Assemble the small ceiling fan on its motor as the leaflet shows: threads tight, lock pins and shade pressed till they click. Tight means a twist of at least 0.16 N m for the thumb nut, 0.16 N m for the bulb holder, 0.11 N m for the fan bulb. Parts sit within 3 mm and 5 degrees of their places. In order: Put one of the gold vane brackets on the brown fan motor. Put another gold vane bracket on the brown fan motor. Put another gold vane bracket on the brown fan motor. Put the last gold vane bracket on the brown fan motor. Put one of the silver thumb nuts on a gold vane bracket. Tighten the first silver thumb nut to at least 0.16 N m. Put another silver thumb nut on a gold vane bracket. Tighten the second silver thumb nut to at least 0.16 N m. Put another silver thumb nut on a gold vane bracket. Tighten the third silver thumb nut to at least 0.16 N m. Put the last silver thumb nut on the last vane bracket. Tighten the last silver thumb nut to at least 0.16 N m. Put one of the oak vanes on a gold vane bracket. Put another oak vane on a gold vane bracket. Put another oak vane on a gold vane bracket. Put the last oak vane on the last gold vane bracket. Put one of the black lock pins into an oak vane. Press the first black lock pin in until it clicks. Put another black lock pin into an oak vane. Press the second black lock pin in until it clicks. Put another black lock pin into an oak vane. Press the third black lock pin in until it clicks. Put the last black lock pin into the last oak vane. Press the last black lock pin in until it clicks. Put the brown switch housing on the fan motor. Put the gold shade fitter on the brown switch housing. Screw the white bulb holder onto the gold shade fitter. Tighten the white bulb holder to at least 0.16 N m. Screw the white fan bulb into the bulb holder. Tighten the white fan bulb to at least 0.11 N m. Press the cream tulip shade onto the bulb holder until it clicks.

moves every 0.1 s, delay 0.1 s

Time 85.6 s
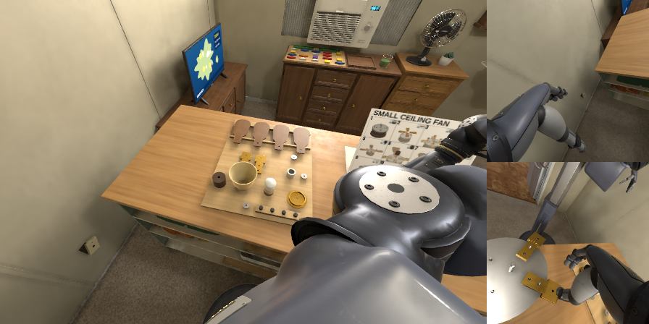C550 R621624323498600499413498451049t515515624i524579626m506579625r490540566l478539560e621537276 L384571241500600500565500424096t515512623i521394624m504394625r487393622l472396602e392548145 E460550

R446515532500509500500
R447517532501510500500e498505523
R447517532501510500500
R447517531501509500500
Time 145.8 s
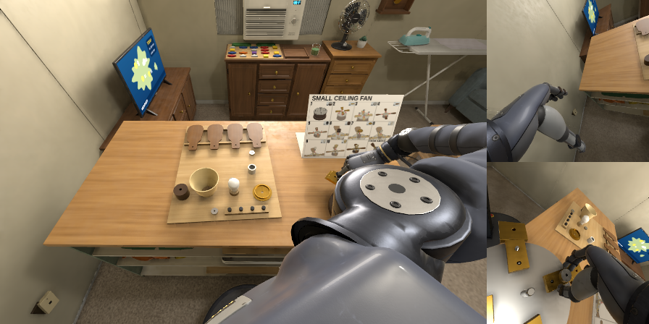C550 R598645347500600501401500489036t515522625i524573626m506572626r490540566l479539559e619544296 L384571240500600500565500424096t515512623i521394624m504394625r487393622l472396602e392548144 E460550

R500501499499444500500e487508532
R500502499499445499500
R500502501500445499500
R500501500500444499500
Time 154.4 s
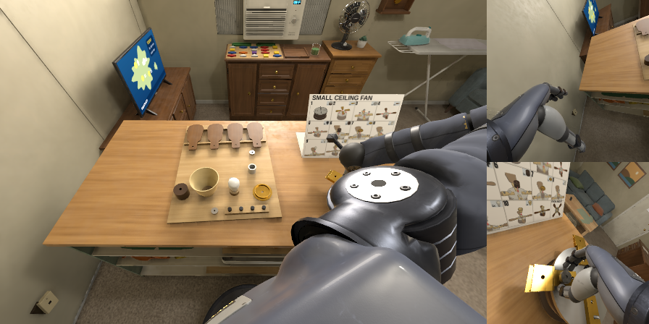C550 R598644347501600500589500545034t515522625i524571626m507571625r490540566l479539560e615536303 L384571240500600500565500424096t515512623i521394624m504394625r487393622l472396602e392548145 E460550

Rt500505500i500494500m500495500e502501496
Rt500500499i500494500m500495500
Rt500499500i500494500m500495501
Ri500498499m500495500
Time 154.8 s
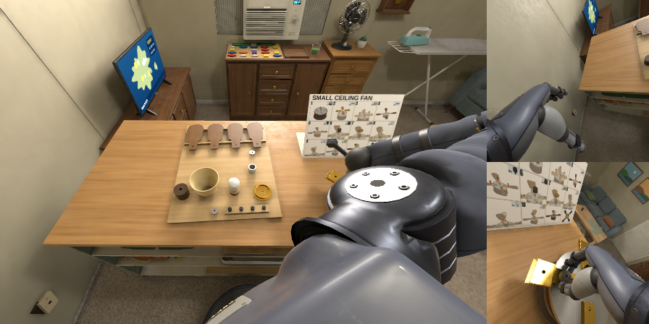C550 R598644347501600499585500553023t514526625i524564626m507565625r490540566l479539560e616535301 L384571240500600500565500424096t515512623i521394624m504394625r487393622l472396602e392548145 E460550

Rt501504499i500497499m500499499
Rt501513497i499494498m499497498r500500498l500501498
Rt502520495i498490497m499494497r500500497l500500497
R500501500500503500500t502518495r500500497
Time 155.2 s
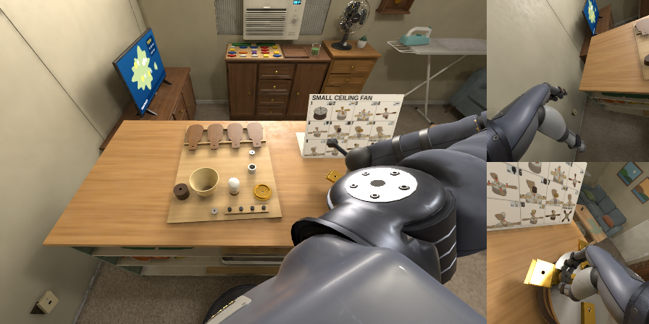C550 R598644347500600499585500553021t515526624i524562626m506563625r490540566l479539559e616535301 L384571240500600500565500424096t515512623i521394624m504394625r487393622l472396602e392548145 E460550

R501501500501523500500t502518495i498489497m500492497r500500497l501500497
R501501500501544500500r500500497
R501501500500553500500t502519494r500500497l501501498
R501501500499554500500t502520494i498489496m500491496r500500497l500500498e495521517
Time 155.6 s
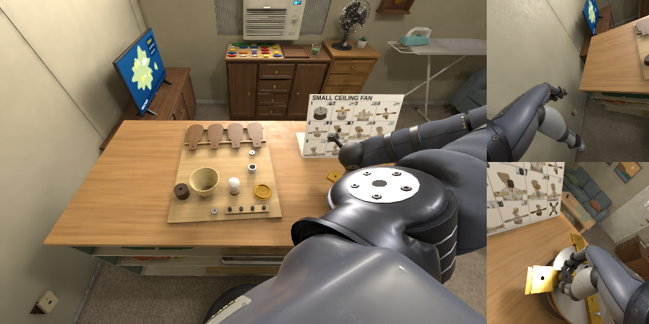C550 R598644347500600501598500522019t514527624i524561626m506562625r490540562l479539555e615539305 L384571240500600500565500424096t515512623i521394624m504394625r487393622l472396602e392548145 E460550

R500501500499555500500l500500498
R500501499499555500500t504520494r500501497l500500498
R500501499500555501500
R500501499500554501500
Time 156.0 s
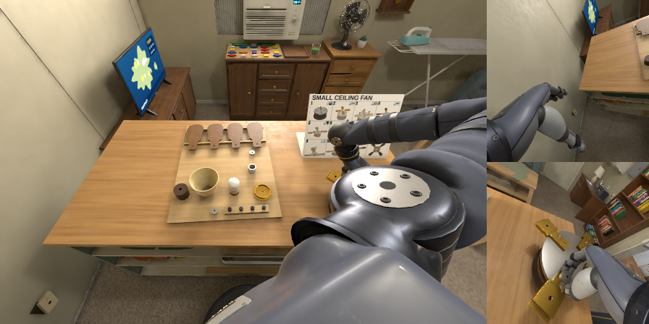C550 R598644347500600500582500443019t513527624i524560625m507563625r490540559l479540553e612546312 L384571240500600500565500424096t515512623i521394624m504394625r487393622l472396602e392548145 E460550

R499501500500554500500i498491497m499491496r499501499l500501499
R499501500500555500500e501505500
R499501500500555501500
R500501500500554501500t505520494r500501499l500501499
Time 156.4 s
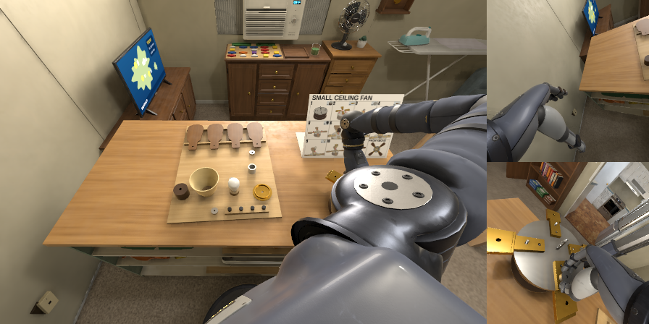C550 R598644347501600500514500401019t513528624i524560626m507563625r490541557l479541552e611548314 L384571240500600500565500424096t515512623i521394624m504394625r487393622l472396602e392548145 E460550

R500501500500554501500
R499501501501555500500e511498480
R500501501501555500500
R500501501501555501500t502518494i498488496m499490496r500501500
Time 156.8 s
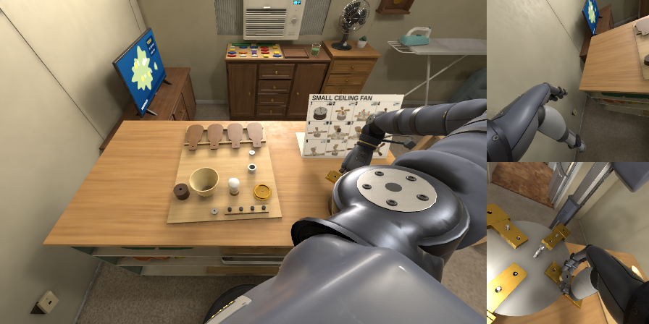C550 R598644347500600499437500422019t515529624i524561626m506563625r490542556l478542551e614548309 L384571240500600500565500424096t515512623i521394624m504394625r487393622l472396602e392548145 E460550

R500502501501555500500e513490465
R500501501501555500500
R500501502501555500500e511490459
R500501502501555500500
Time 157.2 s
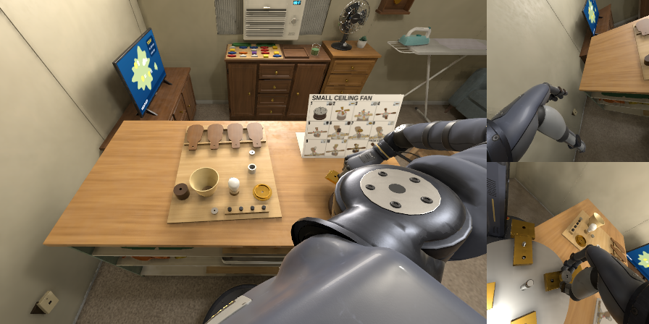C550 R598644347500600499400500493018t513529624i524560626m506564625r490543556l478542551e619544296 L384571240500600500565500424096t515512623i521394624m504394625r487393622l472396602e392548145 E460550

R501501503502555499500t506518495i498490497m500488495
R501501502501552499500t509518495
R502501502501533499500
R503501502501512499500t512519494i497491496
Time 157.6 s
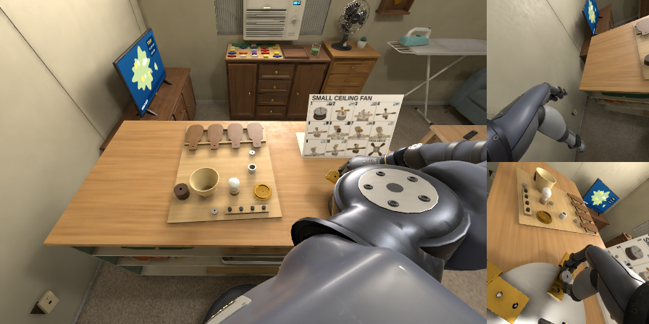C550 R597645347499600499425500567017t509529623i525559626m507564625r490543556l478542551e621538282 L384571240500600500565500424096t515512623i521394624m504394625r487393622l472396602e392548145 E460550

hold
hold
Rt508515496i498491497m499493497
Rt502505499i499496499m500498499
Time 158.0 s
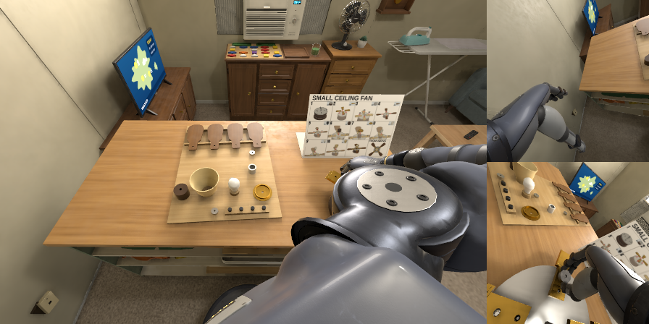C550 R598645347500600500433500574018t511529623i525561626m507562625r490543556l478542551e621537280 L384571240500600500565500424096t515512623i521394624m504394625r487393622l472396602e392548145 E460550

Rt499499500i499500500m500501500
Rt500497500i500502500m500502500
Rt500496500i500503500m500503500
Rt501496500i500503500m500504500
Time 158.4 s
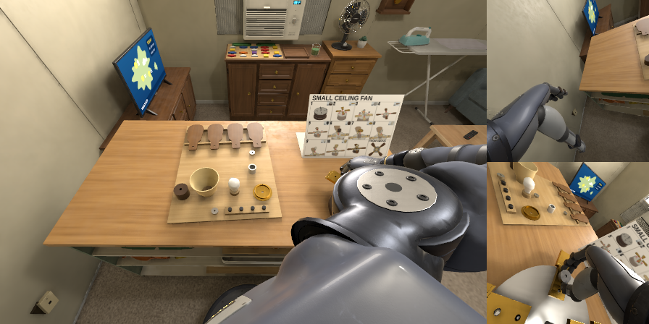C550 R598644347500600500433500574022t510527624i525563626m507564625r490543556l478542551e621537280 L384571240500600500565500424096t515512623i521394624m504394625r487393622l472396602e392548145 E460550

Rt502494500i500510499m500507500r500499502l500499504
Rt503497500i499509499r500498506l500499503
Rt503498500i499505499r500499504l501498505
Rt502500501m499501500l500500503
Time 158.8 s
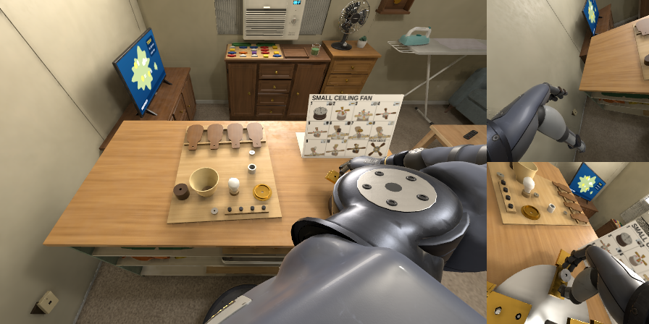C550 R598645347500600500433500574035t512521624i525572625m507571625r490542559l478541553e621537280 L384571240500600500565500424096t515512623i521394624m504394625r487393622l472396602e392548145 E460550

Rt502500501r500500502l500500503
Rl500500503
Rr500500502l500500502
Rr500500502
Rr500500502l501500501
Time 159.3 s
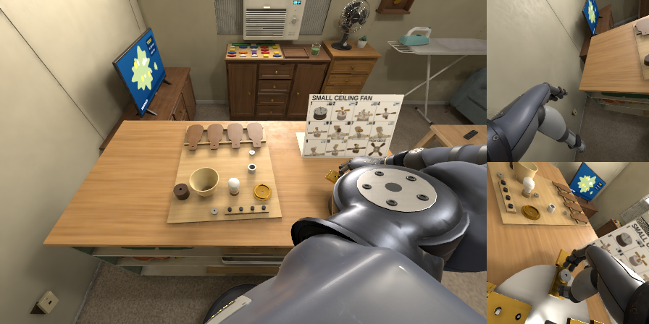C550 R598645347500600500433500574036t515521625i524573625m506572625r490541563l478540558e621537280 L384571240500600500565500424096t515512623i521394624m504394625r487393622l472396602e392548145 E460550

R500501500500498500500r500500502
R499501501500483500500e501507503
R499501501500468500500r500499501l500499501
R500502500500461500500r500499501
R501502500499460500500
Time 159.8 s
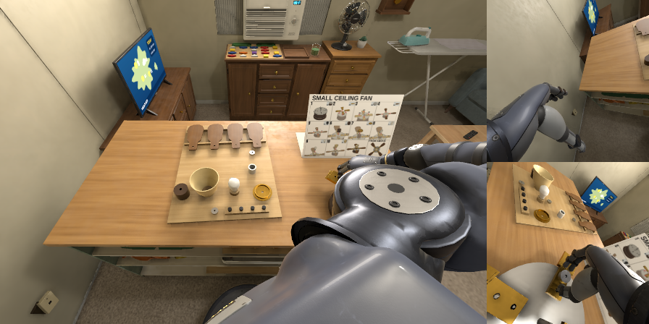C550 R598644347500600501417500556036t515521625i524573625m506572625r490541565l479540559e621540283 L384571240500600500565500424096t515512623i521394624m504394625r487393622l472396602e392548145 E460550

R500501500499460500500
R500501500500463500500t500505500i500497501m500496501
R500501500500477500500e497508515
R500501500499492500500t500505500i500496500m500495500
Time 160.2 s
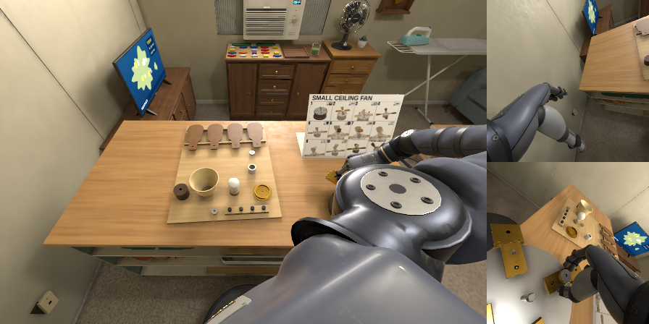C550 R598645347500600501400500500034t515522625i524572625m506571625r490540566l478539560e619544293 L384571240500600500565500424096t515512623i521394624m504394625r487393622l472396602e392548144 E460550

Rt500505500i500493500m500494500
R500501499t500505500m500494500
Rt500502500i500494500m500494500
R499501500500500500500i500498499m500498499
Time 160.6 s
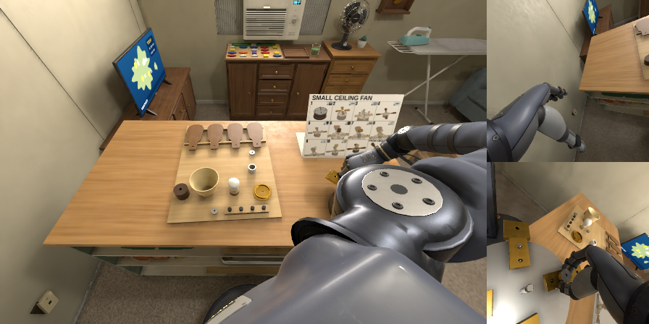C550 R598644347500600500400500493022t515528625i524566626m506565626r490540566l478539560e619545295 L384571240500600500565500424096t515512623i521394624m504394625r487393622l472396602e392548145 E460550

Rt501509498i499496499m500496498r500500499l501500499
Rt502518495i499493498m500493497r500500497l501500497
Rt502523492i498491497m500491496
R500501500500503500500t502521493i498490497r500500497l501500497
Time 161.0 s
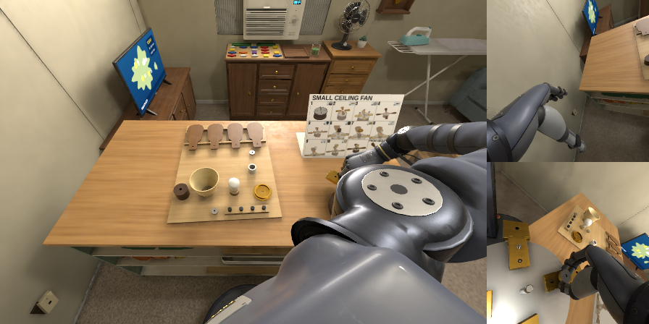C550 R598644347500600500400500493020t515528625i524564626m506563626r490540565l479539559e619545295 L384571240500600500565500424096t515512623i521394624m504394625r487393622l472396602e392548145 E460550

R499501500500517500500t503521493i498489497m499489496r500500497l501500497
R499501500500532500500
R500501500501539500500r500500497l500500498
R500501501501540500500t507521493i498492497r500500497l500500498
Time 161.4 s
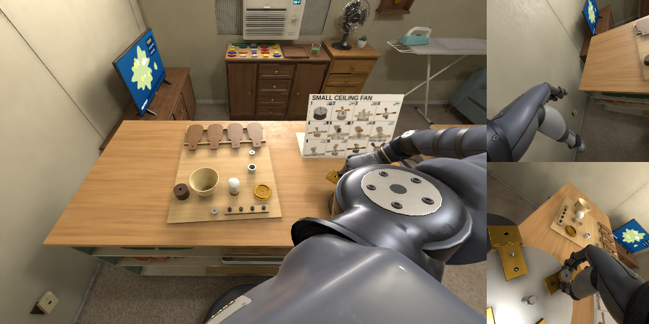C550 R598645347500600500401500517019t511529624i524562625m506564626r490540561l480539555e620543290 L384571240500600500565500424096t515512623i521394624m504394625r487393622l472396602e392548145 E460550

R501501502500541500500
R501501502500538500500t509521494m500488495r500501498l500501498
R501501502501524500500
Rt511520494i498490497m500491496
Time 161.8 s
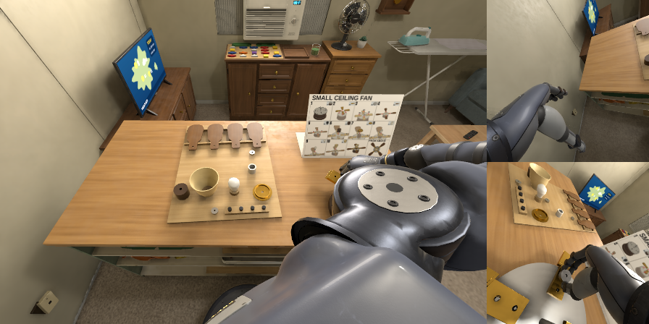C550 R598645347500600500427500569017t510530624i524563625m505562626r491540558l479539553e621538281 L384571240500600500565500424096t515512623i521394624m504394625r487393622l472396602e392548145 E460550

R499500499500501500500r499501499l500501499
hold
hold
R498501499500518500500t512520494r500502499l500501499
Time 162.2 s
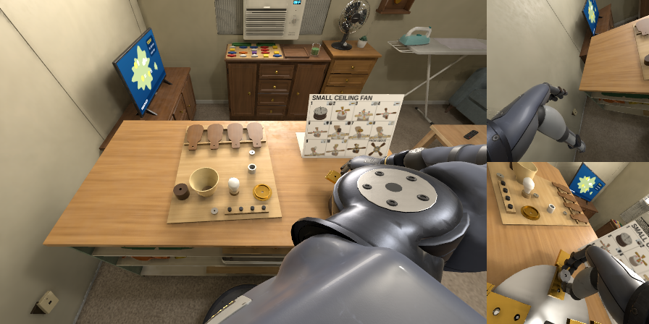C550 R598644347500600500433500574017t510530624i524563625m506562625r490541557l478541552e621537280 L384571240500600500565500424096t515512623i521394624m504394625r487393622l472396602e392548145 E460550

R498501499500532500500
R498500498500524500500t513521493i498489496m500494497
hold
Rt515519493i497486495m500496498
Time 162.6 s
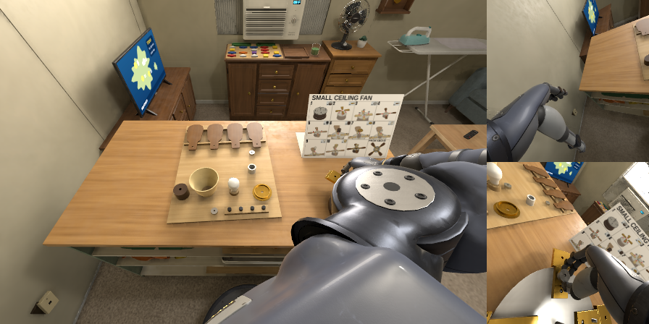C550 R599644347500600501458500591014t509532623i524564626m505558624r490543556l478542551e621535278 L384571240500600500565500424096t515512623i521394624m504394625r487393622l472396602e392548145 E460550

hold
Rt511514496i498489497m500498499
Rt503505499i500496499m500499500
Rt500499500i501501500m500501500
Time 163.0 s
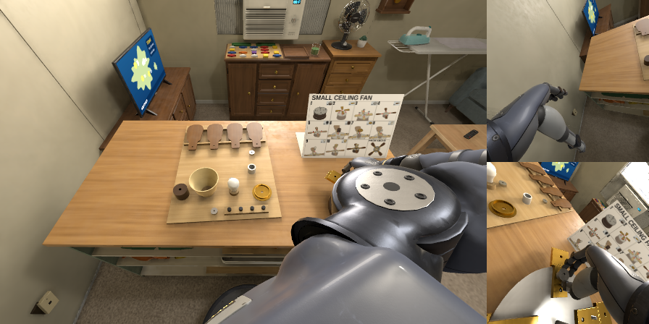C550 R599645347500600501459500591014t511532623i524565626m505558623r490543556l478542551e620535278 L384571240500600500565500424096t515512623i521394624m504394625r487393622l472396602e391548144 E460550

Rt500498500i500502500m500502500
Rt501497500i500503500m500504500
Rt502496500i500504500m500504500
R498501499500500500500t505492501i500506500m500511501r500498504l500499504
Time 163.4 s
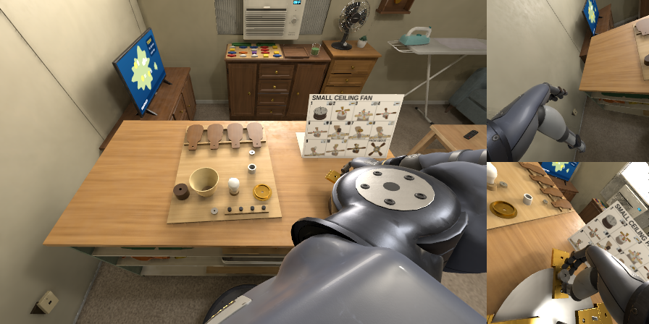C550 R598644347500600500459500591021t508528623i524567626m505561624r490543556l478542551e621535278 L384571240500600500565500424096t515512623i521394624m504394625r487393622l472396602e392548145 E460550

Rt506492501m501512501r500499504l500499503
Rt505495501m501510501r500498507l501498505
Rt502499500m501503501l500500503
R500499501500499500500t501499500i499501500m500501501r500500503l500501503
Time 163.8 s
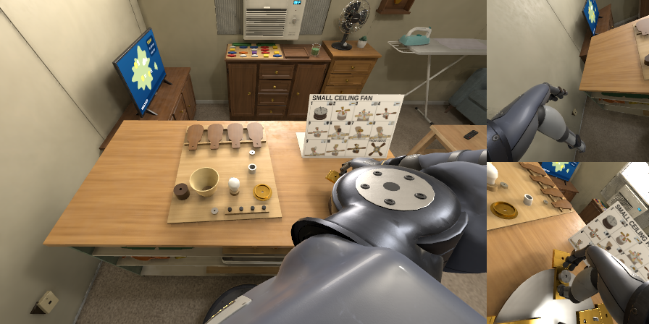C550 R598644347500600500459500591038t515521625i524573626m506574625r490541562l478540555e621535278 L384571240500600500565500424096t515512623i521394624m504394625r487393622l472396602e392548145 E460550

R497488502500496500500t500499500r500500502l500500502
R492477505500490500500r500500502l500500502
R485481510500478500500e496489511
R478491516500467500500r500500502l501500501e498502522
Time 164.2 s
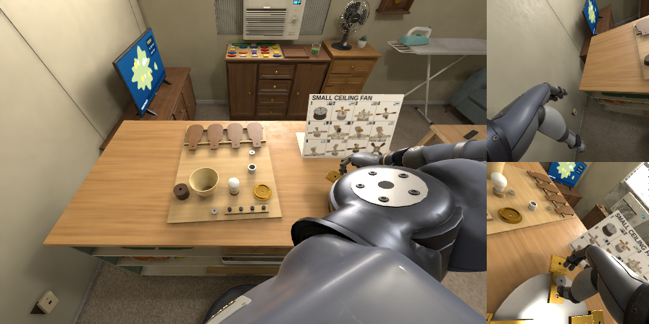C550 R596638349500600501449499586039t515520625i523573626m506574626r490541565l478540558e620530279 L384571240500600500565500424096t515512623i521394624m504394625r487393622l472396602e392548145 E460550

R475499519499463500500l501499501e498511530
R475503520499462500500e497514533
R475504519500462500500
R475504518500462500500
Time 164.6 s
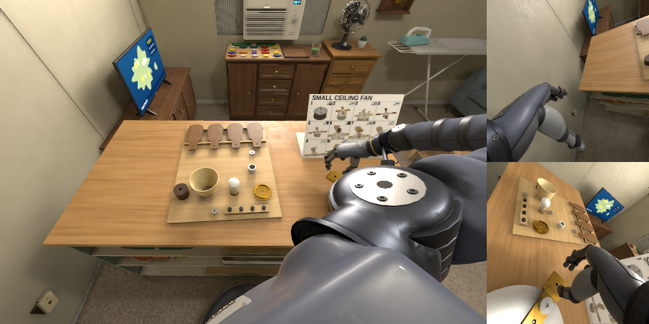C550 R585637356500600500411500546039t515520625i523573626m506574626r490541566l479539559e618534291 L384571240500600500565500424096t515512623i521394624m504394625r487393622l472396602e392548145 E460550

R474505518500462500500
R474506518500462500500
R474507518500462500500
R474508519500462500500
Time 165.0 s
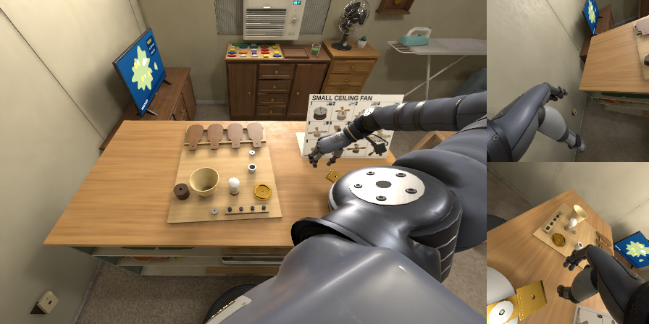C550 R574639364500600500401500489039t515520625i523573626m506574626r490541566l479539559e614542309 L384571240500600500565500424096t515512623i521394624m504394625r487393622l472396602e392548145 E460550

R474508518500462500500
R474508516499462500500
R472508509499462500500
R470508503500462499500
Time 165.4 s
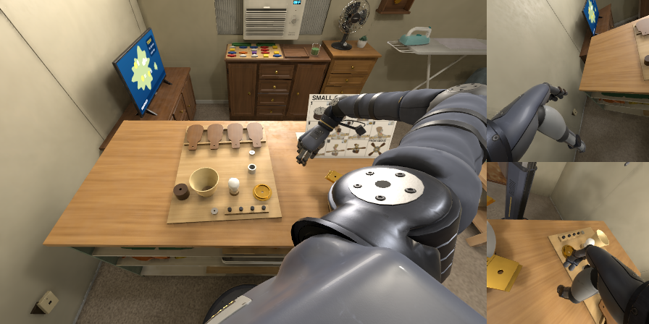C550 R562642371499600500423499437039t515520625i523573626m506574626r490541566l479539559e603553325 L384571240500600500565500424096t515512623i521394624m504394625r487393622l472396602e392548145 E460550

R471508499501463499500
R473508497500463500500
R476509497500462500500e473510519
R477509499500462500500e472508518
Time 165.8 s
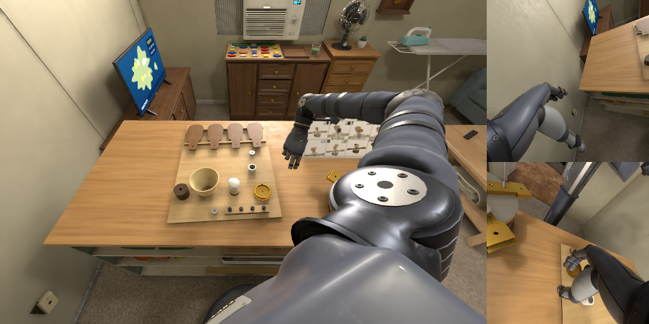C550 R550645371499600500469499405039t515520625i523573626m506574626r490541566l479539559e591562336 L384571240500600500565500424096t515512623i521394624m504394625r487393622l472396602e392548145 E460550

R478509501500462499500e471509517
R480510503500462499500e471510515
R481510509500462500500e469509515
R481510515500463500500
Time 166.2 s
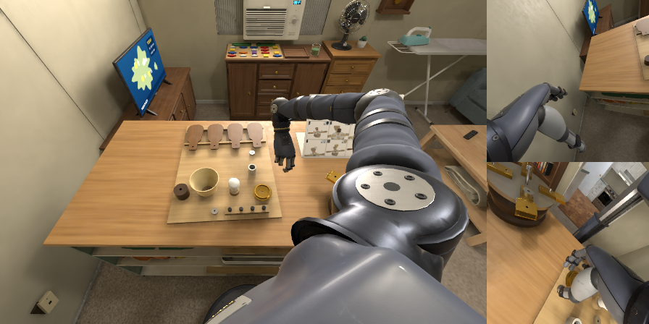C550 R541649372500600500527500404039t515520625i523573626m506574626r490541566l479539559e578566343 L384571240500600500565500424096t515512623i521394624m504394625r487393622l472396602e392548145 E460550

R480510523500463500500
R478511528500462500500
R476512532501462500500
R475513534501462499500
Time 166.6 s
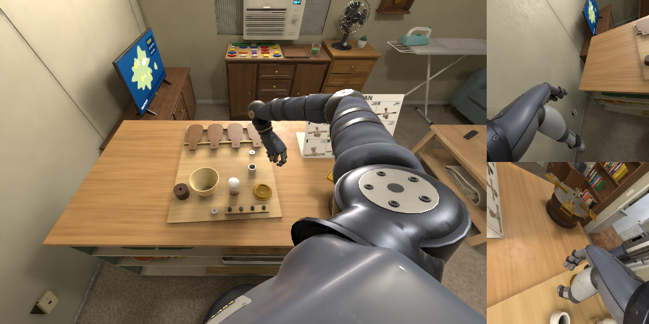C550 R532653382500600499574500433039t515520625i523573626m506574626r490541566l479539559e563569349 L384571240500600500565500424096t515512623i521394624m504394625r487393622l472396602e392548145 E460550

R473514535501462500500
R471516537501462500500
R470517538501462500500
R470519537501464500500
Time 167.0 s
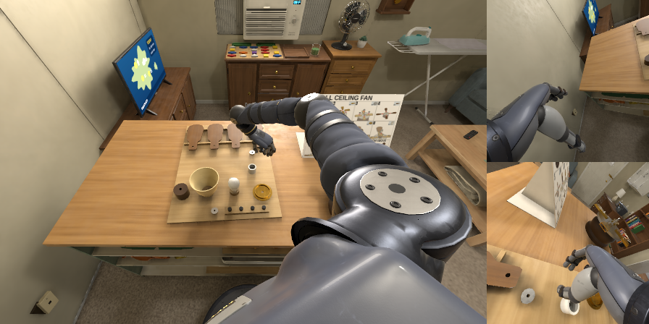C550 R520659398500600499599499484039t515520625i523573626m506574626r490541566l479539559e545573351 L384571240500600500565500424096t515512623i521394624m504394625r487393622l472396602e392548145 E460550

R477521529501472500500
R485521519501482501500
R493515510501491501500
hold
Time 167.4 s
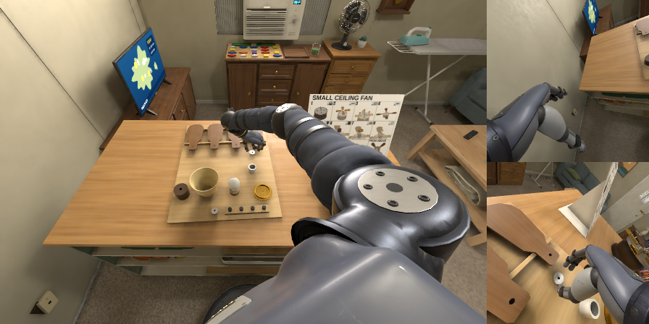C550 R511666409501600499598500521039t515520625i523573626m506574626r490541566l479539559e530579349 L384571240500600500565500424096t515512623i521394624m504394625r487393622l472396602e392548145 E460550

hold
hold
hold
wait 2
R501512499
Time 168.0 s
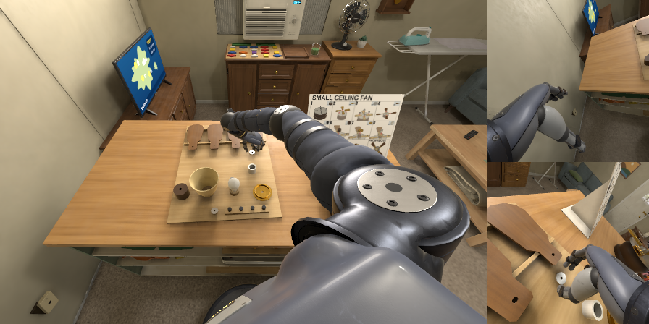C550 R511667409500600500598500522039t515520625i523573626m506574626r490541566l479539559e529580348 L384571240500600500565500424096t515512623i521394624m504394625r487393622l472396602e392548145 E460550

R501521499501500500500t500505500i500495500m500495500
R500517499i500494500m500494500
Rt500505500i500494500m500494500
Rt500505500i500494500m500494500
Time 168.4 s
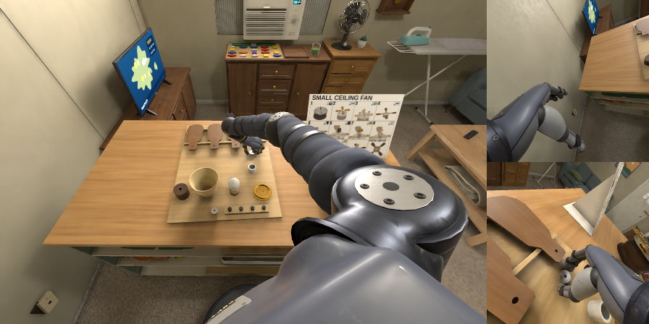C550 R511673409500600500598500521032t515523625i523570626m506570626r490541566l479539559e526584346 L384571240500600500565500424096t515512623i521394624m504394625r487393622l472396602e392548145 E460550

Rt500505500i500494500m500494500
Rt500505500i500494500m500494500
Rt500500499i500499500m500494500
Rt500506498i500496498m500497498r500500499
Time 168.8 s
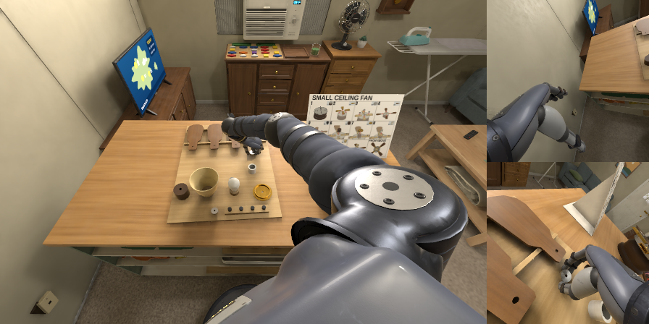C550 R511673409500600501598500521022t515527625i524564626m506564626r490541566l479539559e526584346 L384571240500600500565500424096t515512623i521394624m504394625r487393622l472396602e392548145 E460550

Rt501514496i499493498m500495497r500500497l500500498
Rt502521494i499491497m500493496
Rt502519495r500500497l501500497
Rr500500497
